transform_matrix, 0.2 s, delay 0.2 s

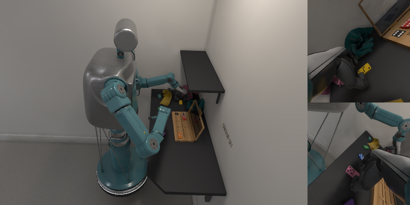R 310 -16 22, 0 0 -100, 1 100 0, 23, tips 17 21 107, 17 73 108, 6 44 74. L 482 266 22, 0 -1 -100, -100 6 0, 22, tips 17 -21 106, 17 -73 108, 6 -44 74. Base. Camera 262 -981 961, 0 79 -61, 100 2 3
right matrix: -1.000 0.009 0.000 0.310 0.009 1.000 -0.002 -0.016 0.000 -0.002 -1.000 0.022; gripper: 0.023; thumb: 0.017 0.021 0.107; index: 0.017 0.073 0.108; middle: 0.006 0.044 0.074
left matrix: -0.062 -0.998 -0.003 0.482 -0.998 0.062 -0.008 0.266 0.008 0.003 -1.000 0.022; gripper: 0.022; thumb: 0.017 -0.021 0.106; index: 0.017 -0.073 0.108; middle: 0.006 -0.044 0.074
base: 0.000 0.000 0.000

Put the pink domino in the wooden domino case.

right matrix: -1.000 0.027 0.000 0.308 0.027 1.000 -0.002 -0.017 0.000 -0.002 -1.000 0.005
left matrix: -0.063 -0.998 -0.003 0.482 -0.998 0.063 -0.008 0.266 0.008 0.003 -1.000 0.022
